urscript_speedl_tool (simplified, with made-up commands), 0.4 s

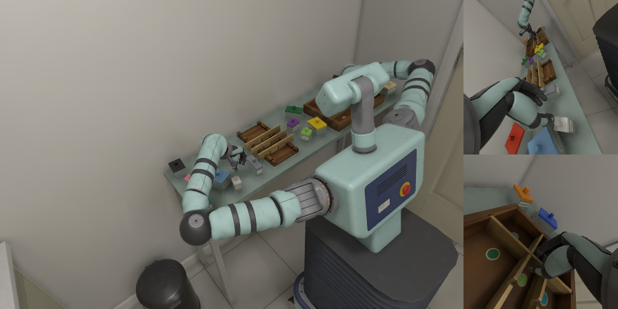R 509 936 1358, 2 100 7, 80 -5 60, 7, tips 13 29 104, 21 49 106, 5 49 105. L -80 835 834, 1 100 0, -56 0 -83, 26, tips 12 -20 105, 20 -59 105, 5 -58 106. Base. Camera 978, -9 68 73, 99 13 0

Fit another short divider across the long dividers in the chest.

right: speedl(in_tool([0.020, -0.079, -0.109, 0.01, 0.01, -0.26]), a=5)
right: rq_move(172)
right: set_thumb([0.000, -0.013, 0.000])
right: set_index([-0.003, 0.014, 0.000])
right: set_middle([0.003, 0.015, 0.000])
left: speedl(in_tool([0.001, 0.000, 0.000, 0.00, 0.00, 0.00]), a=5)
left: rq_move(174)
left: set_thumb([0.000, 0.000, 0.000])
left: set_index([0.000, 0.000, 0.000])
left: set_middle([0.000, 0.000, 0.000])
set_base([0.000, 0.000, 0.000])
